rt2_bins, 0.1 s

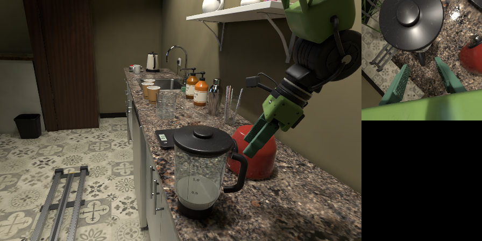R 727 -155 211, -29 31 -91, 73 68 0, 61. Base. Camera 355 -449 441, 49 79 -37, 86 -50 6

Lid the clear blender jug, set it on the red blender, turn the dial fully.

0 128 128 126 128 128 128 104 128 128 128
